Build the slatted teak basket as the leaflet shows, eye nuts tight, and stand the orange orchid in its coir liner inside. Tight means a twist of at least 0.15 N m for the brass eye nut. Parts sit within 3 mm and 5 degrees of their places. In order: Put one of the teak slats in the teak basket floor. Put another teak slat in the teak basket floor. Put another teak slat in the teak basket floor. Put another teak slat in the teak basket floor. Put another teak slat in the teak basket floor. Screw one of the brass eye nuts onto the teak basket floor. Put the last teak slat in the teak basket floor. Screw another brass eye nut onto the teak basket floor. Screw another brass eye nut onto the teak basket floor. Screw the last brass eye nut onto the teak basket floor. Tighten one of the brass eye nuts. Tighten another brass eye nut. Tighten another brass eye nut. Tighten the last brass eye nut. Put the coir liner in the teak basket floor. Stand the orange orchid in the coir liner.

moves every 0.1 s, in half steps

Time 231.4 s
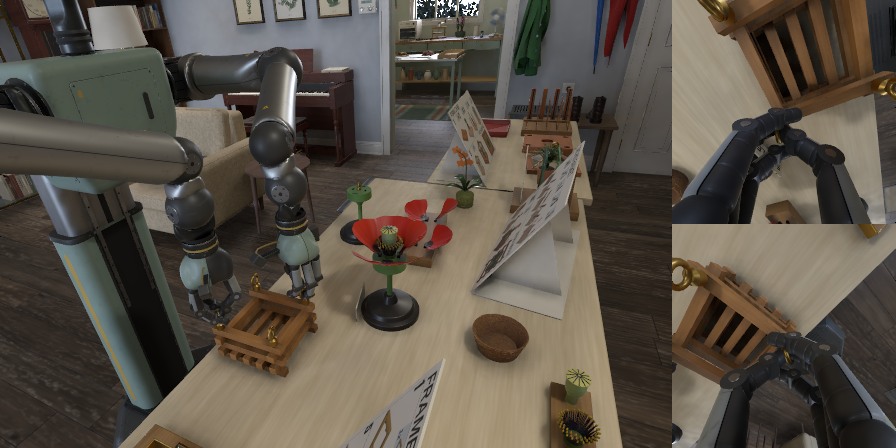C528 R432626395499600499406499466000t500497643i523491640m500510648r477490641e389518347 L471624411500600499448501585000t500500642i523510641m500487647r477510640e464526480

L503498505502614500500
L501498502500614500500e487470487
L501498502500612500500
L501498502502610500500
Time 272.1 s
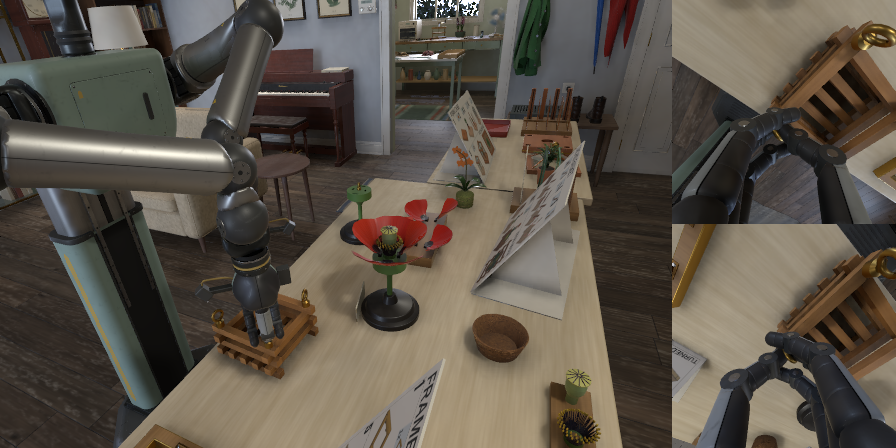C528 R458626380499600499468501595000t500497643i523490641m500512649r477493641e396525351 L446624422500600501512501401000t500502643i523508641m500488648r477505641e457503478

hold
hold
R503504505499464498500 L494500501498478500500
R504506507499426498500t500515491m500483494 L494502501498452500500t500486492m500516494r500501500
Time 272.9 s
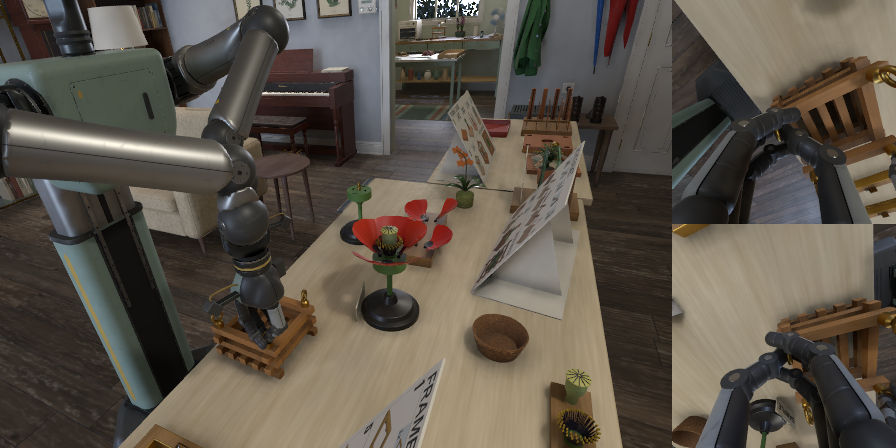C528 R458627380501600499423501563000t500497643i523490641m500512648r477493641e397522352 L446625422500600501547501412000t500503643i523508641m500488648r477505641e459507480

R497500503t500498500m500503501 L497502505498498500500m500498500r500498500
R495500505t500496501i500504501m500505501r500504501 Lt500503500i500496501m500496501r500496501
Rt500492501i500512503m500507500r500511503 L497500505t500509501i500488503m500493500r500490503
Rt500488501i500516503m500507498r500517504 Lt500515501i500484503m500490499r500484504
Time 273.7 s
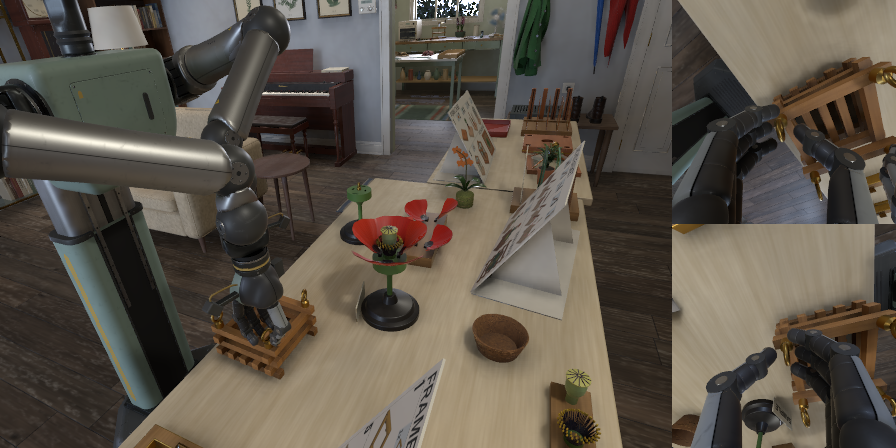C528 R458627381501600499422501562020t500482645i523513645m500520647r477514645e397522352 L445625423500600500548500412024t500520644i523486646m500479647r477486646e460507480

R500496502r500503501 L500496502i500497501
R500484502t500499500 L500486502t500499500
R498466501 L499470504m500501500
R493436496 L503448505500498500500
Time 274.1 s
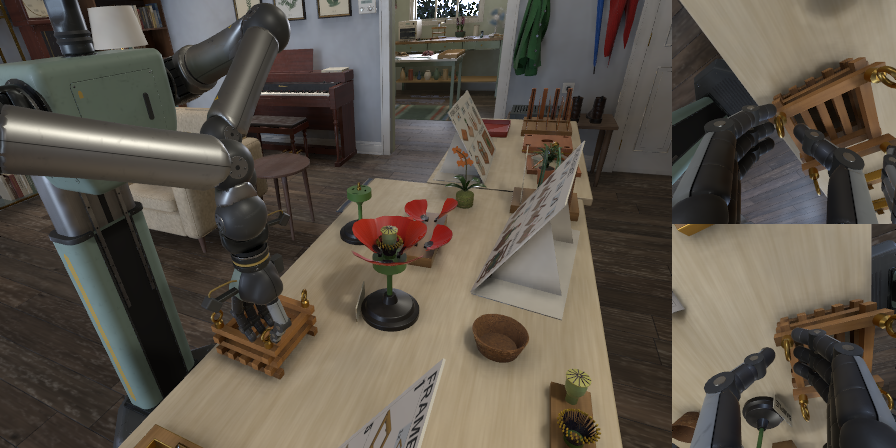C528 R458624381501600499422501562021t500481645i523517647m500519647r477518647e396520352 L445622423500600500548500412021t500520645i523482647m500481647r477482646e459505481

R487414487500504500500 L512432509500492500500t500502500i500497500m500499500r500498500
R473404465500510500500e460436486 L537434517500480500500t500505500i500494500m500495500r500494500
R460412443500516502500e443434480 L560452526502468500500t500509500i500491500m500491500r500491500
R453416429500520502500e433442478 L566468526500464500500t500511500i500489500m500489500r500489500
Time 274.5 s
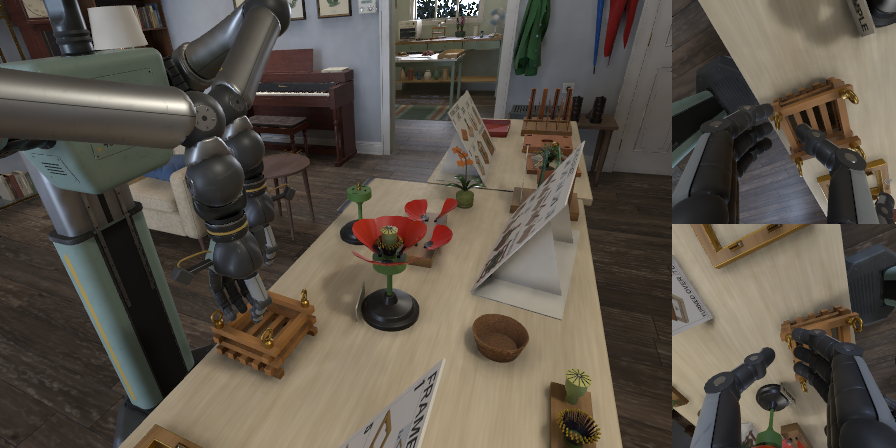C528 R453605373501600499426502568021t500480645i523518647m500519647r477518647e386508348 L453609426500600500560500420028t500524645i523478647m500478647r477478646e461498489

R450424424501520502500e431450480 L558480524500470500500t500512500i500488500m500488500r500488500
R449424422500520500500e430458481 L543486516500478500500t500513500i500488500m500488500r500488500
R447426422500522500500e433460488 L526492512500486500500t500513500i500488500m500488500r500488500
R446428424500522502500e439460496 Lt500513500i500488500m500488500r500488500
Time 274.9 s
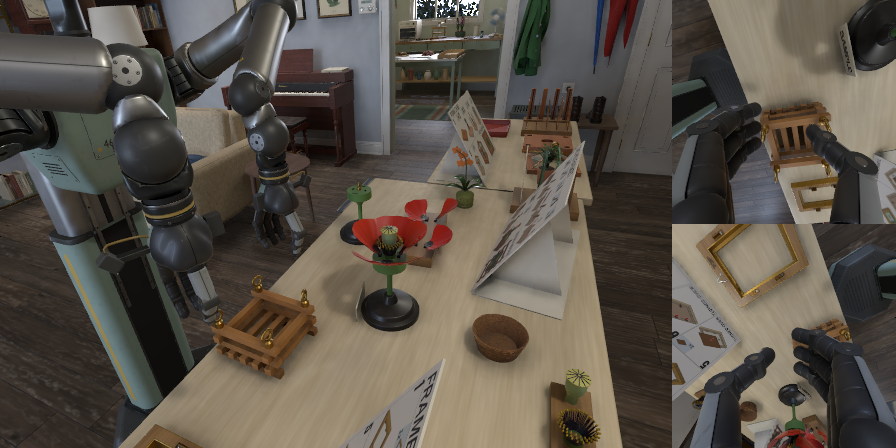C528 R442589355501600499438501578021t500480645i523518647m500519647r477518647e369498343 L463606429499600500573500431055t500537645i523464647m500464647r477464646e463497495

R450430426500520502500e447468498 L503498505500498500500t500513500i500487500m500487500r500487500
R457440438500516502500e460470503 Lt500513500i500487500m500487500r500487500
R466452451500514502500e471472508 Lt500513500i500487500m500487500r500487500
R479468468498510501500e486482507 Lt500513500i500488500m500488500r500488500
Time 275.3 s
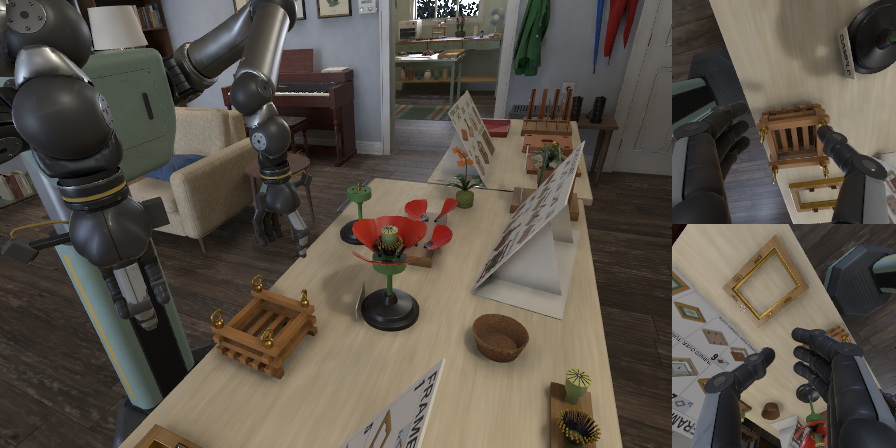C528 R433577342501600499448501585021t500480645i523518647m500519647r477518647e358491343 L463606429499600500573501432080t500549645i523451647m500451647r477451647e463497495

R488480483498506500500 Lt500513500i500488500m500488500r500488500
R493488494 Lt500512500i500488500m500488500r500488500
L498498501
Lt500507499m500495499
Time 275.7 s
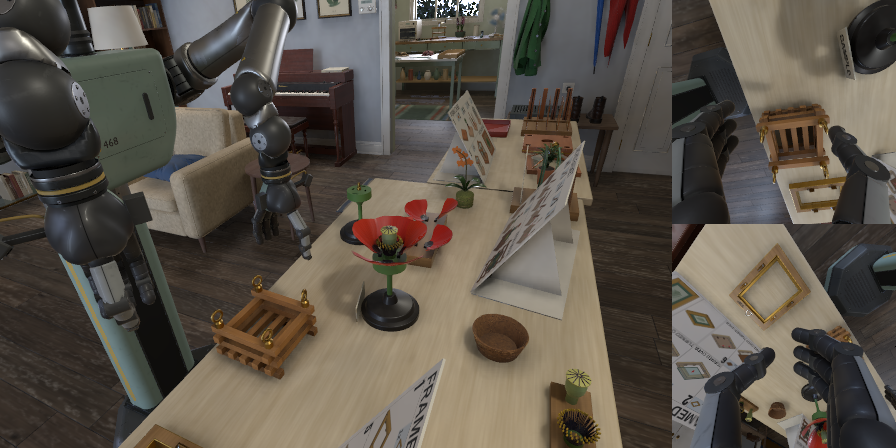C528 R431573338501600499451501587021t500480645i523518647m500519647r477518647e356491343 L463606429499600500573501432111t500564645i523435647m500435647r477436647e463497495

hold
hold
Lt500502500
hold
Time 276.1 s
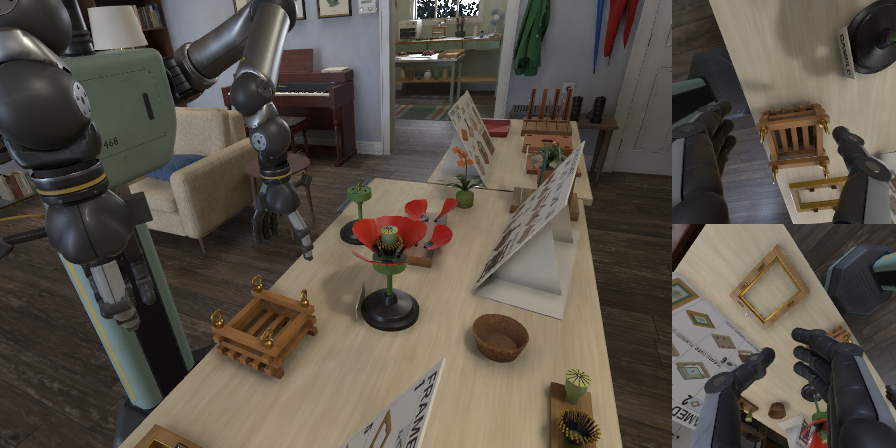C528 R431573338501600499451501587021t500480645i523518647m500519647r477518647e356491343 L463606429499600500573501432117t500568645i523434647m500434646r477434647e463497495

R499498504
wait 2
B502500499
B508499497
B516496493
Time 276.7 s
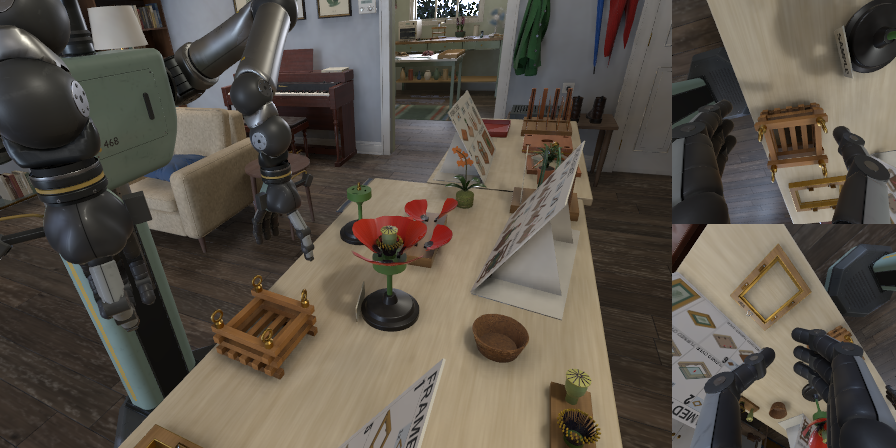C528 R431573338501600499451502587021t500480645i523518647m500519647r477518647e357491343 L463606428499600500573500432117t500568645i523434647m500434646r477434647e465497494

B525494489
B533493485
B539492482
B544490479
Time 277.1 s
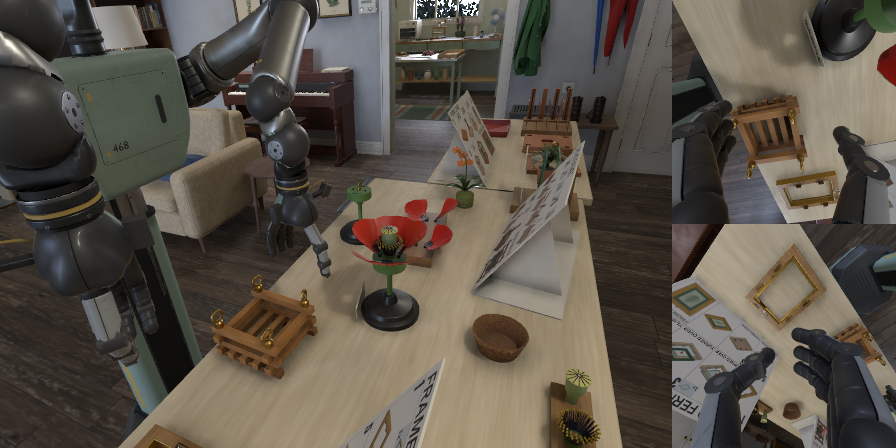C528 R437573323500600499456501590021t500480645i523518647m500519647r477518647e363491334 L474607412499600500570501428117t500568645i523434647m500434646r477434647e476498480

B548489477
R497496503 B551488477
B552488476
B552488476
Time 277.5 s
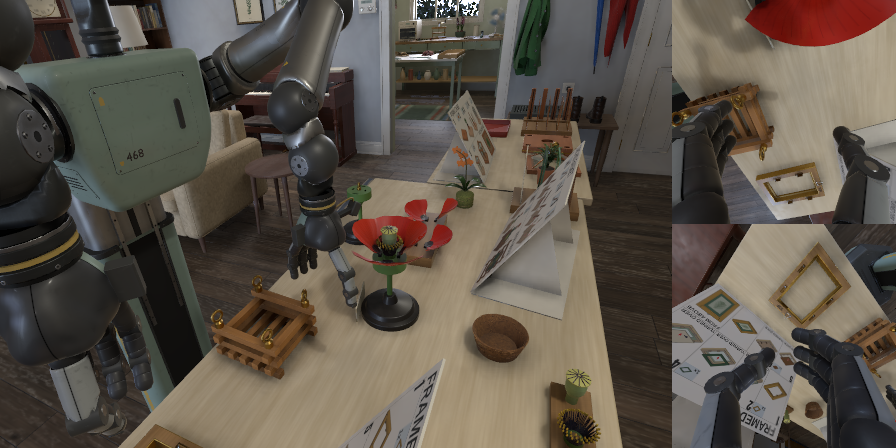C528 R444573303501600499463501593021t500480645i523518647m500519647r477518647e369491320 L487606389499600500564501423117t500568645i523434647m500434646r477434647e493497458

B549489477
B545490479
B540491481
B535492484
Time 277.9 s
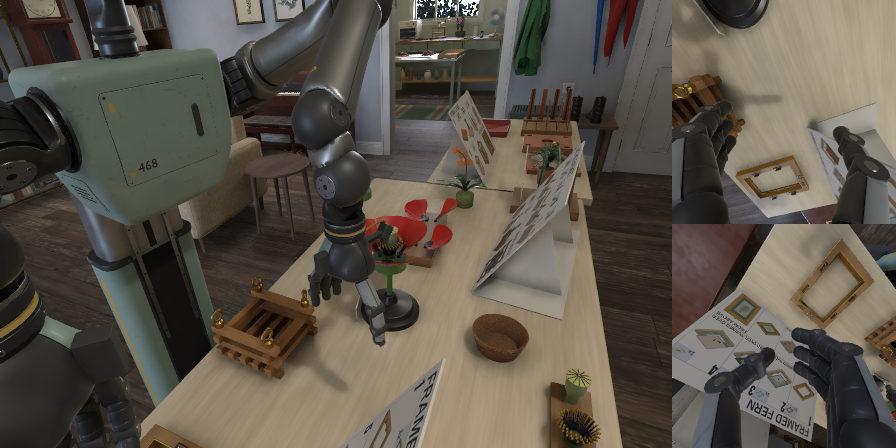C528 R448573286500600499468501595021t500480645i523518647m500519647r477518647e375491307 L496606369499600500559501420117t500568645i523434647m500434646r477434647e508497436

B527494488
B519496491
B511498495
hold
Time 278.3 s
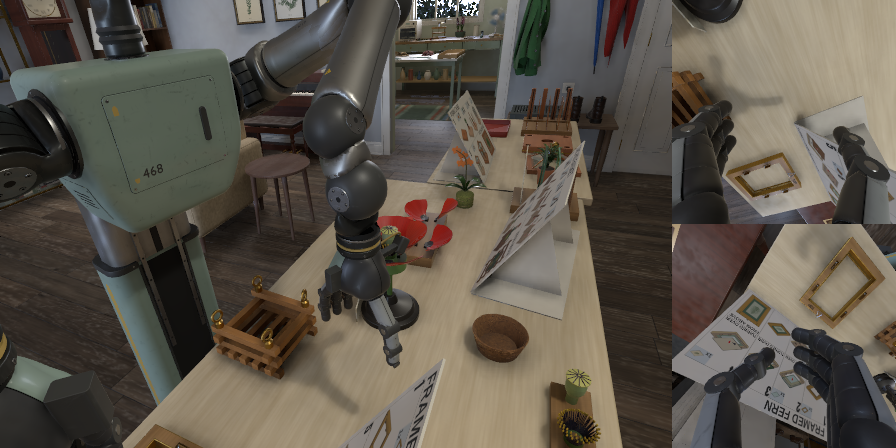C528 R450573279500600499470501595021t500480645i523518647m500519647r477518647e377491300 L500606361499600500558501418117t500568645i523434647m500434646r477434647e514497426

hold
hold
hold
hold
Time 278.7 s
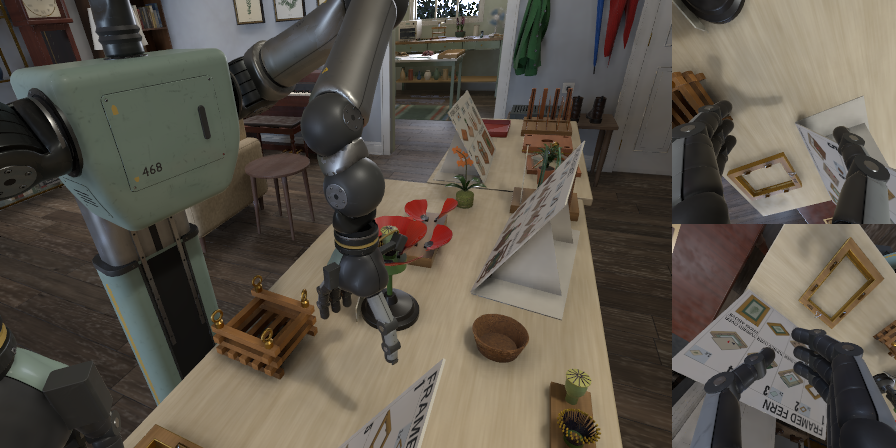C528 R449573280501600499470502595021t500480645i523518647m500519647r477518647e378491300 L499606362499600500558501418117t500568645i523434647m500434646r477434647e514497426

hold
hold
hold
L512500509500494500500
